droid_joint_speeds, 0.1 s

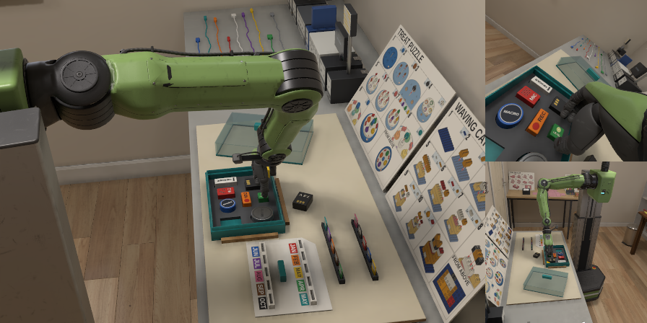R joints -52 86 94 -7 90, 354 -518 880, 2 -1 -100, 99 -10 2, 35, tips 15 22 125, 24 71 125, 6 72 126, -10 40 66. Torso joints 793. Base. Camera -866 -224 1789, 82 -17 -55, -23 -97 -5

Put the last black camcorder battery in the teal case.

[-0.07, 0.26, -0.16, -0.30, 0.68, 0.62, 0.002, -0.011, 0.000, 0.000, 0.019, 0.000, 0.000, 0.000, 0.000, 0.000, 0.000, 0.000, 0.001, 0.000, 0.000, 0.00]
